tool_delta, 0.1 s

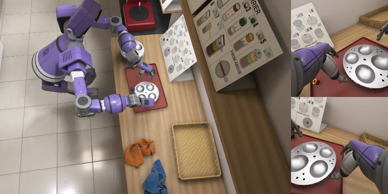R 114 1482 672, 0 96 27, 100 -1 4, 52, tips 15 1 124, 15 92 126, 7 44 74, -10 40 66. L 108 1482 872, 1 96 -28, -100 0 -3, 52, tips 15 -1 124, 15 -92 125, 6 -44 74, -10 -40 66. Base. Camera 1551, 6 90 44, 100 -7 0

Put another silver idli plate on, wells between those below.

R499499507t500500500i500500500m500500500r500500500 L499500507500500500499t500500500i500501500m500500500r500500500
